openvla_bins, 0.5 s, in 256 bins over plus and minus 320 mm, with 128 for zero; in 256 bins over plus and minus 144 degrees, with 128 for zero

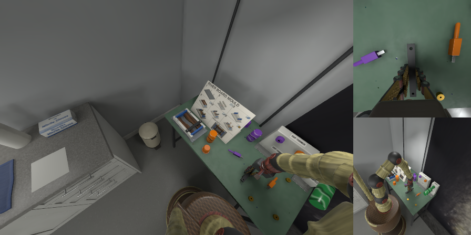R 478 360 768, 0 56 83, 60 66 -45, 18. Base. Camera 878, 0 -55 -83

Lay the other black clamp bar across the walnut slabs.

120 102 104 128 128 128 0 128 128 128
